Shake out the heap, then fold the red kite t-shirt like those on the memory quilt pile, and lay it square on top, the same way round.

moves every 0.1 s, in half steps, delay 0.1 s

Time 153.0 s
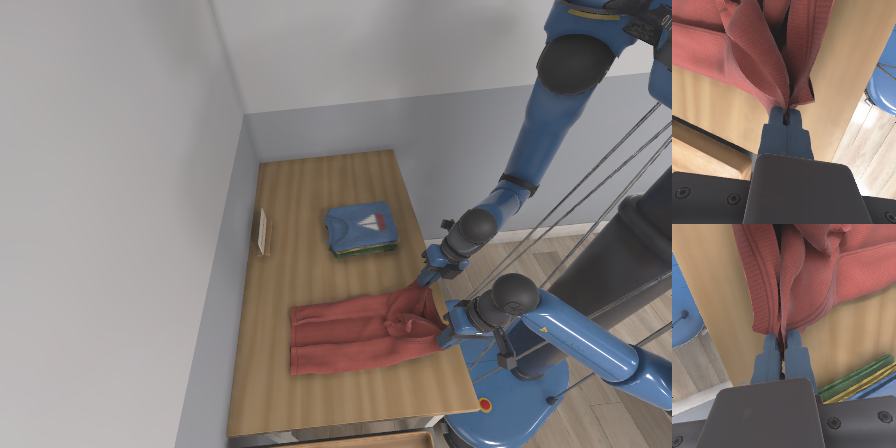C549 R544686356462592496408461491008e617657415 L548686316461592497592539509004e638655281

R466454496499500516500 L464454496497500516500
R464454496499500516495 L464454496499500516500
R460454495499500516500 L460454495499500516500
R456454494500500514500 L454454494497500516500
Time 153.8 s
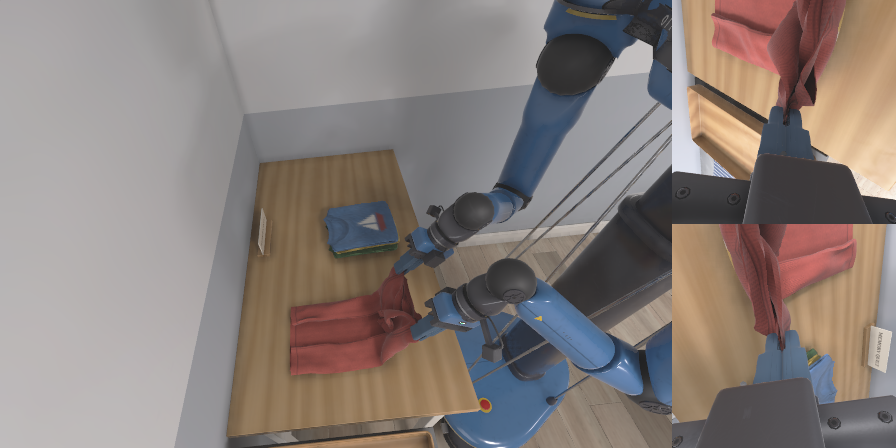C549 R525666354442581494419441492005e610658406 L529667314442581495581559508004e628658288

R437470491499500504500 L436470493499500504500
R430472492 L430472492499500504500
R428478492499500504500 L428478492
R428486492 L428486492
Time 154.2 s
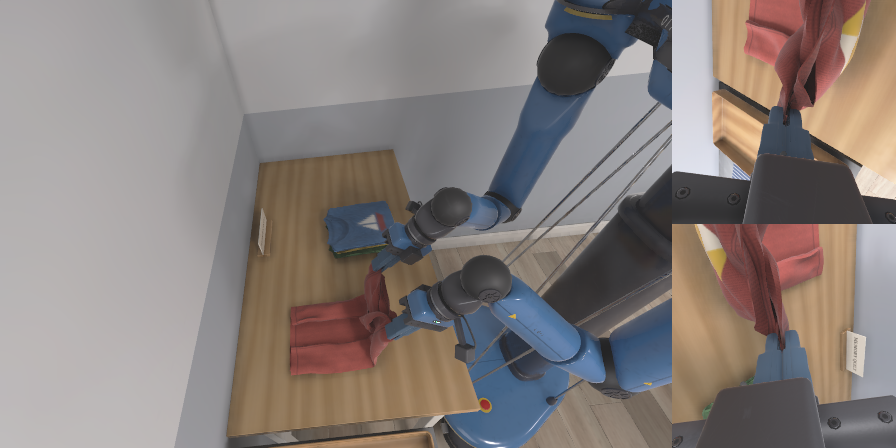C549 R511660352440580494421440492005e600659397 L515660312439579494579561507004e615659294

R430498492501500496500 L430498492501500496500
R430508492502500490500 L430508492502500490500
R428518492502500486500 L428518492500500486500
R426526491500500486500 L426526493500500486500
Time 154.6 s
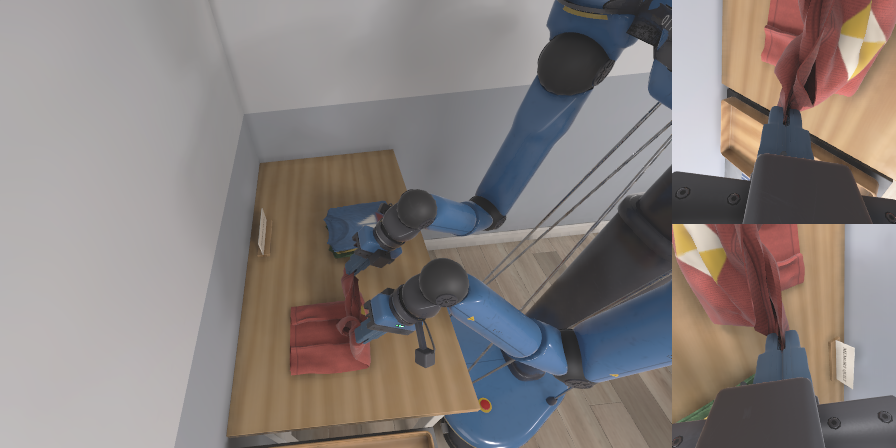C549 R495661350444582495418443491005e587656389 L499661310444583495582556508004e599657298

R430530492500500486500 L430530494502500486500
R438532493500500486500 L436532493502500486500
R444534492500500486500 L444534494500500486500
R450538493500500486500 L450536493500500486500
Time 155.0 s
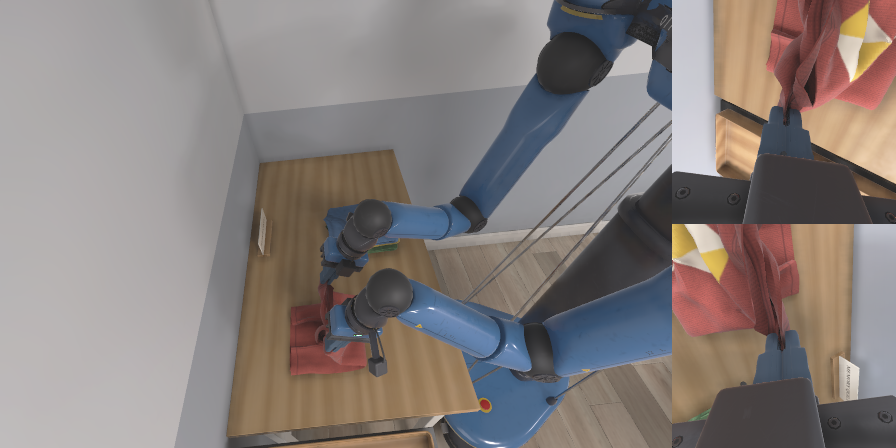C549 R480668349454589496412454491005e573652384 L484668309454589496588546508004e583652299

R454542496502500486500 L456542494502500486500
R458546495502500486500 L458546495502500486500
R462550495501500484500 L460550495500500486500
R468548496500500486500 L468548498500500486500
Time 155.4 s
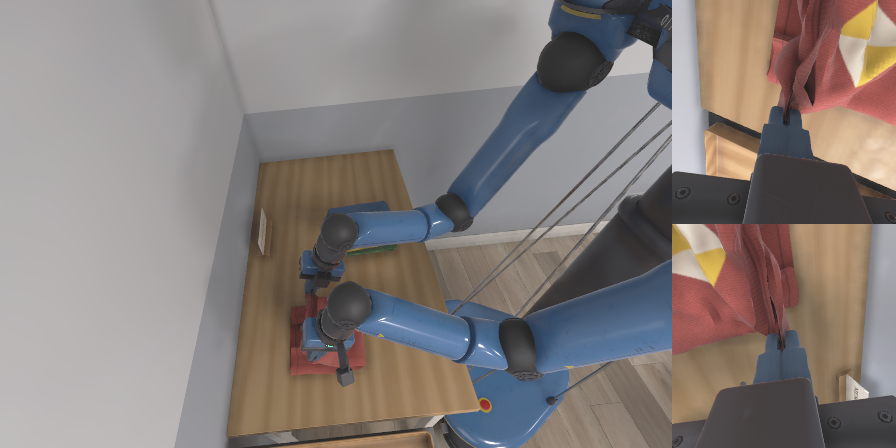C549 R470678347464593497407464490005e562646381 L474678307464593497593536509004e572647299

R482530499501500492500 L482530499
R496508499500500498500
hold
hold
